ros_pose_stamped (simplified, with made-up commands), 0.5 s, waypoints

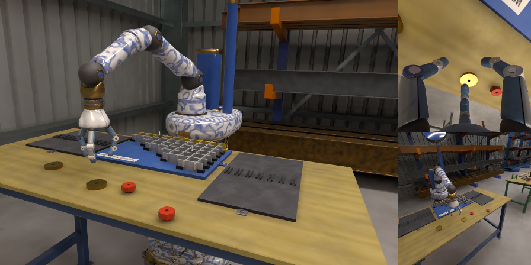R 651 -70 926, -1 -1 -100, 1 100 -1, 70, tips 0 -43 147, 37 21 146, -37 22 146. Base. Camera 1304 543 1207, -90 -36 -23, -38 93 3
pose: {position: {x: 0.6508, y: -0.0705, z: 0.9257}, orientation: {x: -0.007, y: -1.000, z: 0.004, w: 0.004}}
gripper: {position: 0.0700}
thumb: {thumb_x: 0.0000, thumb_y: -0.0433, thumb_z: 0.1466}
index: {index_x: 0.0371, index_y: 0.0215, index_z: 0.1464}
middle: {middle_x: -0.0368, middle_y: 0.0217, middle_z: 0.1461}
base: {forward: 0.0000, left: 0.0000, turn_left: 0.000}

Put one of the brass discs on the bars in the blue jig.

pose: {position: {x: 0.7120, y: -0.0202, z: 0.8942}, orientation: {x: -0.006, y: -1.000, z: 0.003, w: -0.001}}
gripper: {position: 0.0702}
thumb: {thumb_x: 0.0000, thumb_y: -0.0434, thumb_z: 0.1465}
index: {index_x: 0.0375, index_y: 0.0212, index_z: 0.1463}
middle: {middle_x: -0.0368, middle_y: 0.0215, middle_z: 0.1460}
base: {forward: -0.0002, left: 0.0002, turn_left: 0.000}
